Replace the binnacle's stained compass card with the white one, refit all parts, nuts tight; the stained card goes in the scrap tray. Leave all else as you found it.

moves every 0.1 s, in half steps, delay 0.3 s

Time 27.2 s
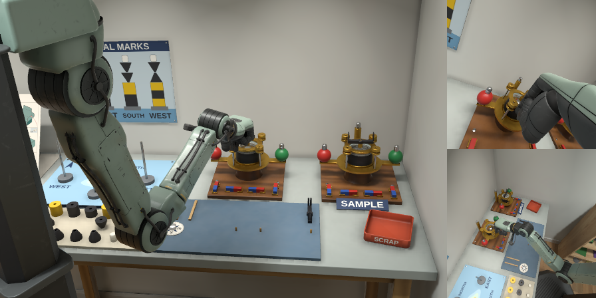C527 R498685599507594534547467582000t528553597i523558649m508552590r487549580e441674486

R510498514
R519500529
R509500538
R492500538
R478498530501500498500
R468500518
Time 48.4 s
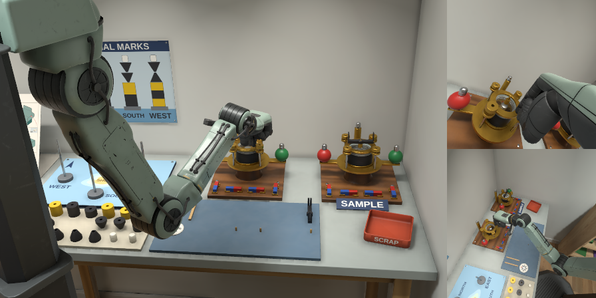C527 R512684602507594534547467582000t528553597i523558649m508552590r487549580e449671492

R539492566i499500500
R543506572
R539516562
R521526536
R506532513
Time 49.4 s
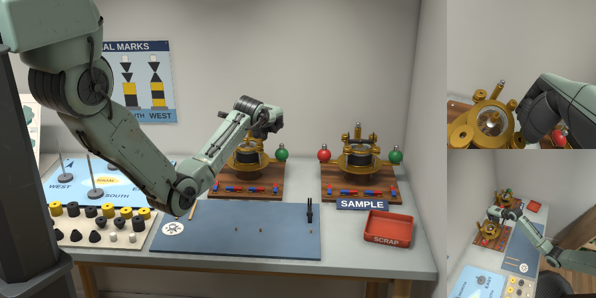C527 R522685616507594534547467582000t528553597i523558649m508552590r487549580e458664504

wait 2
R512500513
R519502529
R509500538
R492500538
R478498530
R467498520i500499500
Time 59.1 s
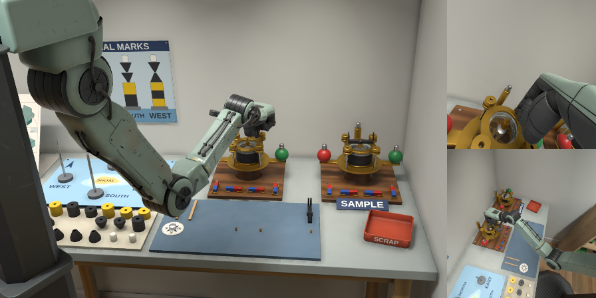C527 R518684618507594534547467582000t527552597i524555648m508552590r487549580e456664504

R500502540i498508503
R478500535i498507503
R464500521i499504501
R460498504i500499500
R461500490i500497499
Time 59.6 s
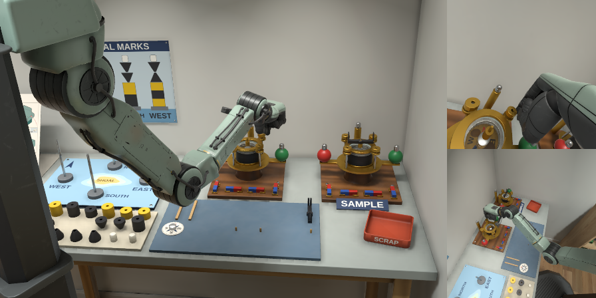C527 R524684624507594534547467582000t528553597i523560650m508552590r487549580e461660509

R474502473i500496499
R486500465i500497499
R495484474i500497499
R493470491i500498499
R467474498i500499500
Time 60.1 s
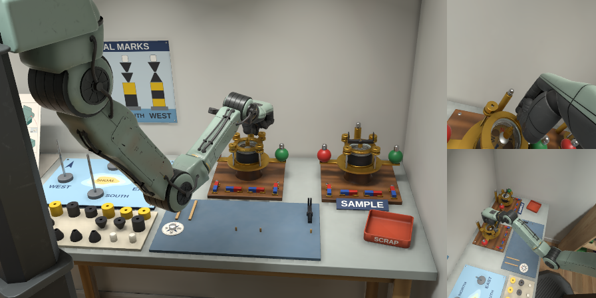C527 R515684621507594534547467582000t528553597i523558649m508552590r487549580e455664506

R441486499
R439506498
R449520498
R474530496
R494530500
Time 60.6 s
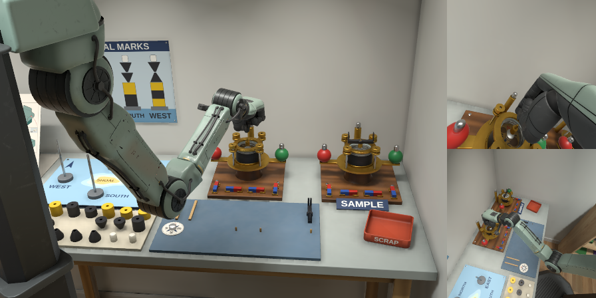C527 R506679620507594534547467582000t528553597i523557649m508552590r487549580e452665504

R502520501
hold
hold
hold
hold
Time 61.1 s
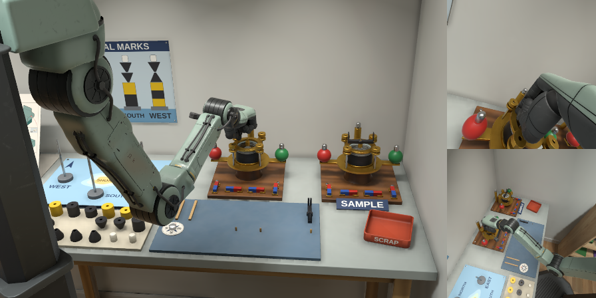C527 R501685620507594534547467582000t528553597i523557649m508552590r487549580e448668501

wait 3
R510500514
R519500529
R510500536
R492500538
R478498530
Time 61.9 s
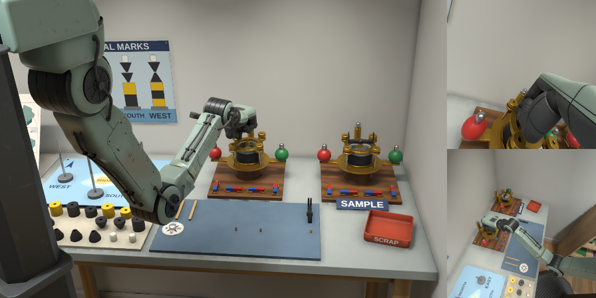C527 R503685622507594534547467582000t528553597i523557649m508552590r487549580e449666504

R467498520500500500500i500499500
R457500505
R457500490
R469502474i501493498
R490500460i501493498
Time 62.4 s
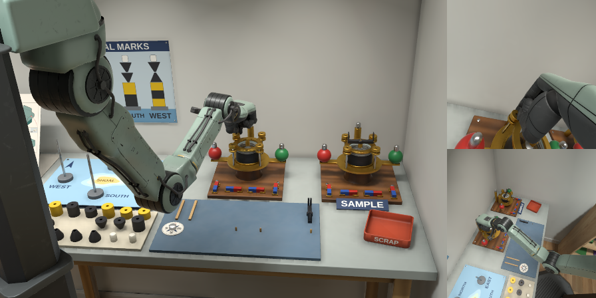C527 R500685629507594534547467582000t528553597i522562650m508552590r487549580e448665508

R511500459
R532502471
R548502492
R548500514i500501500
R527500531i499504501
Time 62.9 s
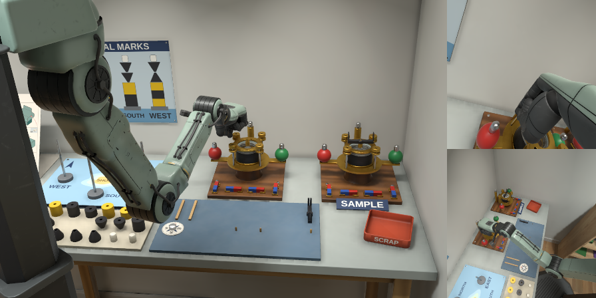C527 R495685623507594534547467582000t528553597i523556648m508552590r487549580e446668503

R500500540i499504501
R479500533i499506503
R463500525
R452500508i500499500
R454500491i500499500
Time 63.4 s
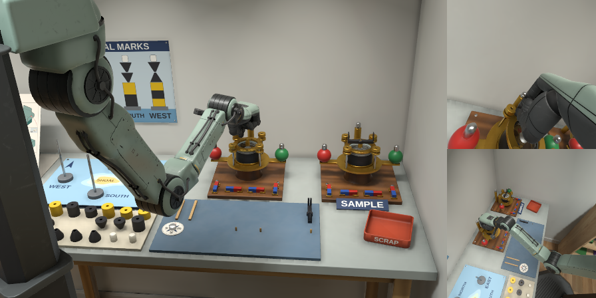C527 R504685627507594534547467582000t528553597i523556648m508552590r487549580e450664508

R470500472i500497499
R490500460i501496499
R512502462
R535502470i500497499
R551502489
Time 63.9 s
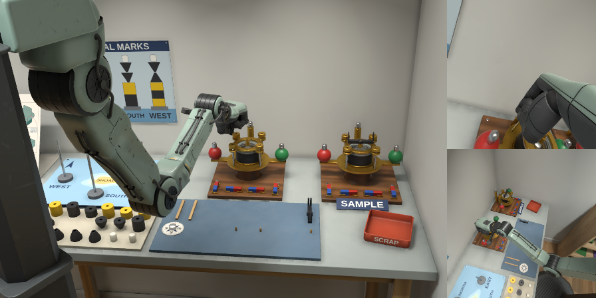C527 R494685627507594534547467582000t528553597i523561650m508552590r487549580e446666506

R553502513
R529502532
R495502541i499505502
R477500532
R467498520
